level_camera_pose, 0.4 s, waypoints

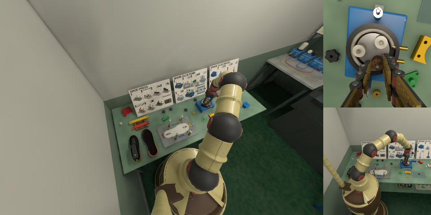R 458 911 658, 1 100 0, 56 0 -83, 22. Base. Camera 1014, 0 84 55, 100 0 0
R615728415501600500556500417022 B500500500

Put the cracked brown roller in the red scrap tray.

R613712415501600500553500415016
